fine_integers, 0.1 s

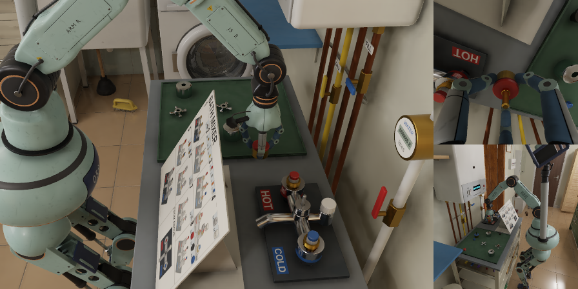R 511 -11 101, -1 0 -100, 13 99 0, 38, tips 0 -26 147, 23 13 146, -25 15 146. Base. Camera 349 -807 827, 4 75 -66, 100 -6 0
51104,-1086,10061,-2067,-31294,-32,3832,0,-2582,14660,2265,1325,14628,-2543,1479,14644,0,0,0

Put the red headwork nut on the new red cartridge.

50659,-4984,11361,3806,-31127,-16,2352,0,-1398,14254,985,525,14041,-1140,586,14034,5,7,0
